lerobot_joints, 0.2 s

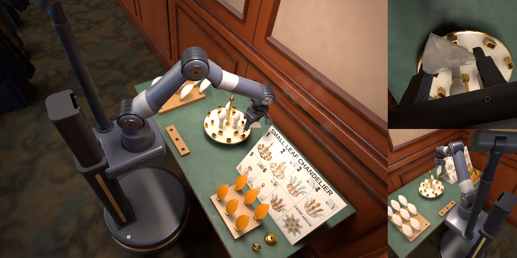R joints 24 52 62 5 70 54, 570 -207 168, -2 11 -99, -99 -16 0, 55. Torso joints 559. Base. Camera -55 -752 1096, 31 55 -78, 88 -48 1
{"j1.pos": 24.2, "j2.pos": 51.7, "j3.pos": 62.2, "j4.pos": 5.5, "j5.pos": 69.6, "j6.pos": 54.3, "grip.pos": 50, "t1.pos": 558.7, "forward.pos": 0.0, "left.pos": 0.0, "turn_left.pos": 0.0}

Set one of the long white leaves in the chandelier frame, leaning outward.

{"j1.pos": 24.3, "j2.pos": 52.5, "j3.pos": 61.6, "j4.pos": 5.4, "j5.pos": 69.1, "j6.pos": 54.5, "grip.pos": 27, "t1.pos": 558.8, "forward.pos": 0.0, "left.pos": 0.0, "turn_left.pos": 0.0}
